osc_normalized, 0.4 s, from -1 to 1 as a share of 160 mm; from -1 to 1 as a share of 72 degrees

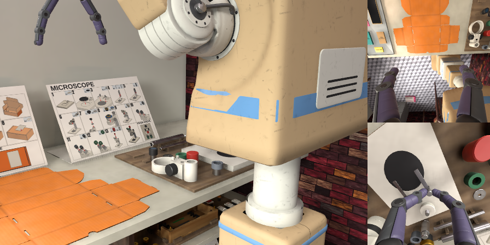R 454 -286 66, -2 1 -100, 50 87 0, 7, tips 0 -11 146, 0 13 147. L 350 290 439, 0 0 -100, 0 -100 0, 126, tips 0 75 146, 0 -74 147. Base. Camera -399 668 452, 70 -67 -24, -69 -73 1

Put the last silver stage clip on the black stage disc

[-0.005, -0.005, -0.006, 0.000, 0.000, 0.000, 1.00, 0.000, 0.000, 0.000, 0.000, 0.000, 0.000, 0.000, 0.000, 0.000, 0.000, 0.000, 0.000, -1.00, 0.000, 0.000, 0.000, 0.000, 0.000, 0.000, 0.000, 0.000, 0.000]
